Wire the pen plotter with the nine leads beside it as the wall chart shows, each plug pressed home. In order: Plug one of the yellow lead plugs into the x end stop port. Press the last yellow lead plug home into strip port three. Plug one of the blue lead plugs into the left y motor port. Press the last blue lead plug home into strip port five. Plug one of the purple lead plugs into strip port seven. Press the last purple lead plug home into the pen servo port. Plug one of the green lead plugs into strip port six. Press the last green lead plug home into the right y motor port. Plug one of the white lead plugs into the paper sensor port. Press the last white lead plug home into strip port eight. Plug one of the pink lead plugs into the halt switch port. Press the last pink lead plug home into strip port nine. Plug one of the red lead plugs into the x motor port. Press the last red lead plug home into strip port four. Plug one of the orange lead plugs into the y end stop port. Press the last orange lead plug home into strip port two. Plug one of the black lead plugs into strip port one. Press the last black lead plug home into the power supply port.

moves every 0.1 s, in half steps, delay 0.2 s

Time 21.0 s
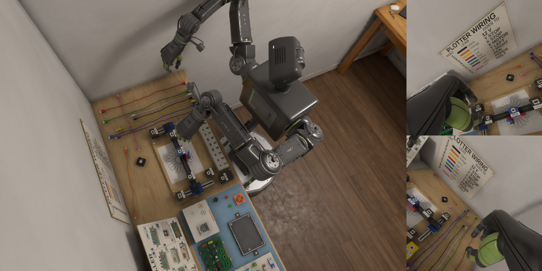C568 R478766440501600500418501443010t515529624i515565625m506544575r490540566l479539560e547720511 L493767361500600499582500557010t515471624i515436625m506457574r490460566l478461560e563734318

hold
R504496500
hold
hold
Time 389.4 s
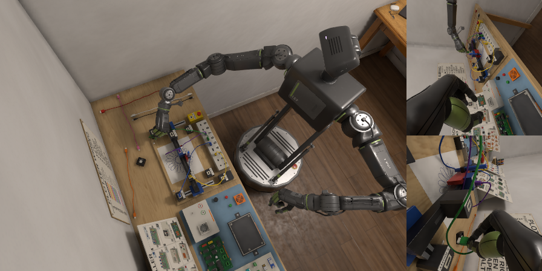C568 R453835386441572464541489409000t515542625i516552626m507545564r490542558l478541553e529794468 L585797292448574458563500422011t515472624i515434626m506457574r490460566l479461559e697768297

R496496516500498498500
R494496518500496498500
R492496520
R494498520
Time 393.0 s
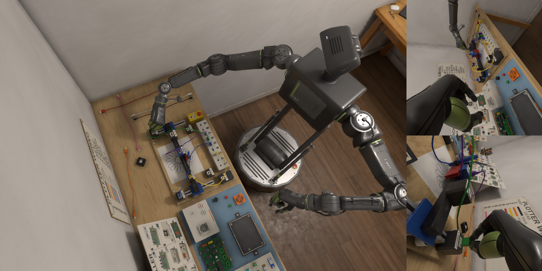C568 R448838395447577464528477407000t511543624i516554626m507545563r490543556l478541552e530796468 L585797291448574458563500422011t515472624i515434626m506457574r490460566l479461559e697768297

R504522506488504490500
R504524506488504490500
R504526504492504492500
R506526504496504494500
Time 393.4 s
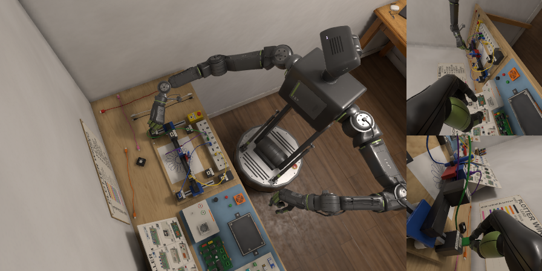C568 R448838396449576460526469408000t511544623i517555626m507545563r490543556l478541551e531797467 L585797291448574458563500422011t515472624i515434626m506457574r490460566l479461559e697768297

hold
hold
hold
R502518500
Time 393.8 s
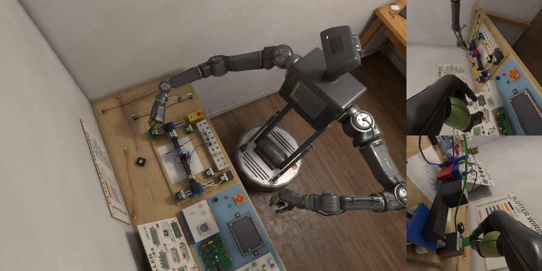C568 R449839396450575457522463410000t510546623i517555627m507545563r490543556l478541551e531799468 L585797292448574458563500422011t515472624i515434626m506457574r490460566l479461559e697768297

hold
R504518502
hold
R500518500
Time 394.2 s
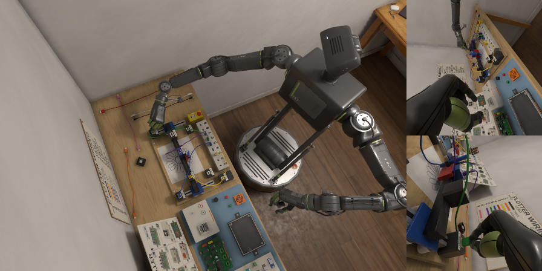C568 R449839396450575457522463410000t510545623i517555627m507545563r490543556l478541551e531799468 L585797292448574458563500422011t515472624i515434626m506457574r490460566l479461559e697768297

R502518500
hold
L498500500
hold
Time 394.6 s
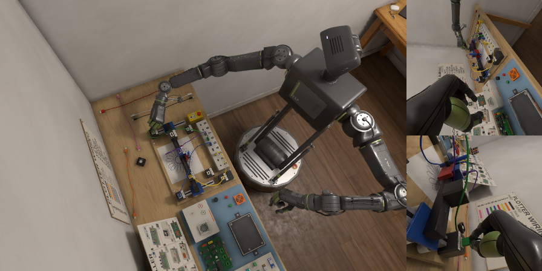C568 R448839396450575457522463410000t510545623i517555627m507545563r490543556l478541551e531799468 L585797292448574458563500422011t515472624i515434626m506457574r490460566l479461559e697768297

hold
hold
R502512500e496492498
R502504498t506510496e494492498
R500498496t506504498i501489496m500500502r500499502l501500501
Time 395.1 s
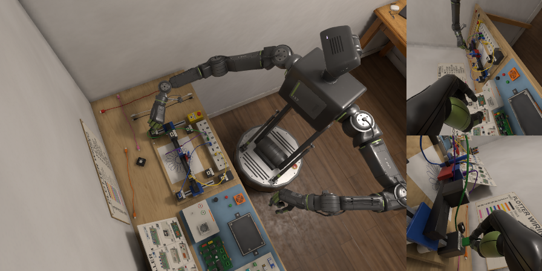C568 R448839396450575457522463410000t510545623i517555627m507545563r490543556l478541551e531799468 L585797291448574458563500422011t515472624i515434626m506457574r490460566l479461559e697768297

R500496496t505493500i499501498m500499507r500499504l501499503
R502494496t504486501i498510499m500499509r500496507l501498507
R502492498t505486501i498512499m500500506r500498507l500498505
R508484502504498500500t505485501i498513500m500500502l500499503
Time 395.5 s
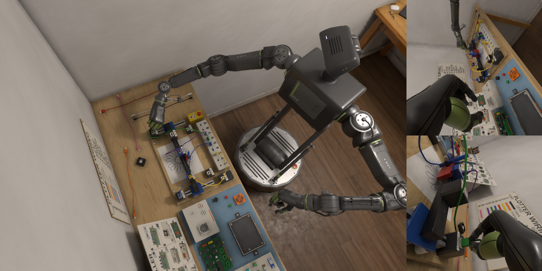C568 R448839396450576458522464409000t511542623i517553626m507544565r490542558l478541552e531797468 L585797291448574458563500422011t515472624i515434626m506457574r490460566l479461559e697768297

R516482504508498502500t504489501i499505500m500500502r500501503l500500502
R518478504514498506500t502495500r500500502l501500502
R520478502520498508500t499501500i500499500
R518474500526498510500t498503500m499500502l501500502
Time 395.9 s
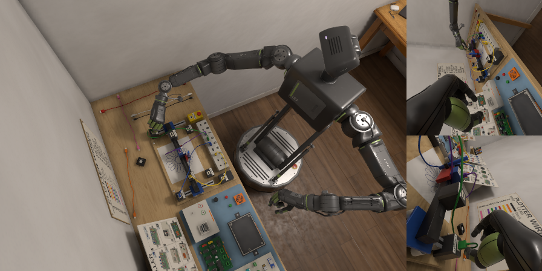C568 R450836395450577461523468408014t516526624i515566625m507544572r490540565l478539558e531796471 L585797291448574458563500422011t515472624i515434626m506457574r490460566l479461559e697768297

R518472500530496512500
R520462502530494512500
R520450508526492512500t500501500
R518436520516488510500e498462524
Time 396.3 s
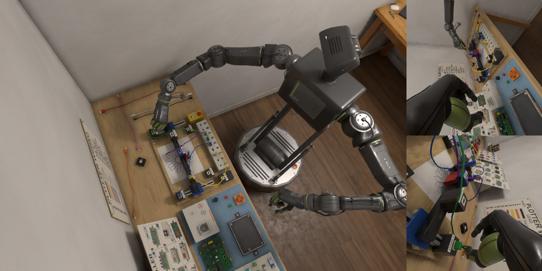C568 R453831396445579475527489404011t515528624i515565625m506543574r490540566l479539560e530790476 L585797291448574458563500422011t515472624i515434626m506457574r490460566l479461559e697768297

R514430532504486508500e502466532
R510434534498488508500
R508446530496490506500
R504458524496490506500
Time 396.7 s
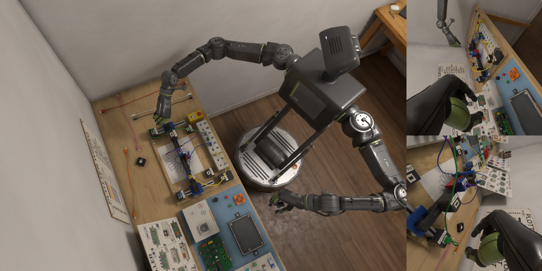C568 R456818401441577478535500407011t515529624i515566625m506543575r490540566l479539560e529782482 L585797291448574458563500422011t515472624i515434626m506457574r490460566l479461559e697768297

R504468518498492504500
R504482512
hold
R502498500
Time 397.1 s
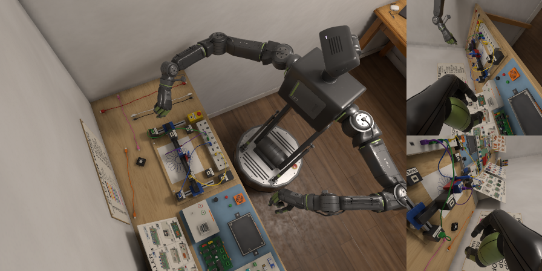C568 R457810405439575472541500409011t515529624i515566625m506543575r490540566l479539560e531780487 L585797292448574458563500422011t515472624i515434626m506457574r490460566l479461559e697768297

hold
hold
B505501496
B515502490
B526503482
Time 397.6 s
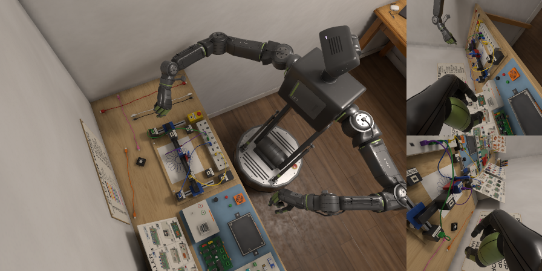C568 R457810405439575473541500409011t515529624i515566625m506543575r490540566l479539560e531779487 L585797292448574458563500422011t515472624i515434626m506457574r490460566l479461559e697768297

B536503475
B544504470
B549504466
B552504464
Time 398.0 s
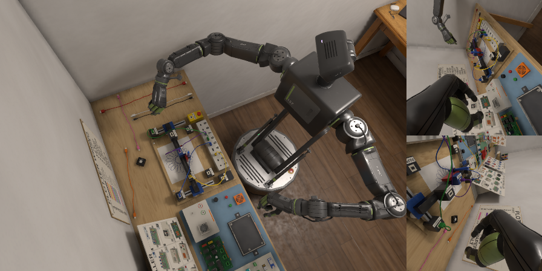C568 R448809409438574476535500407011t515529624i515566625m506543575r490540566l479539560e527779485 L569797287445574461558500419011t515472624i515434626m506457574r490460566l479461559e684768288

B552504464
B551504465
B546504468
B540504472
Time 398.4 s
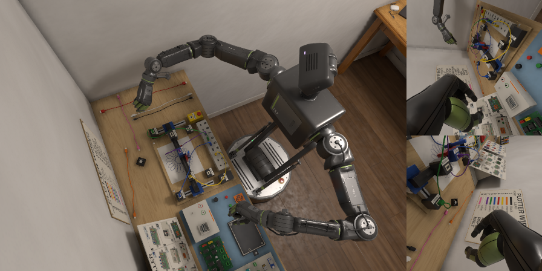C568 R430810414436575483525500403011t515529624i515566625m506543575r490540566l479539560e518779483 L538798280442574467549500413011t515472624i515434626m506457574r490460566l479461559e654768270

B532503477
B522502484
B511501492
hold
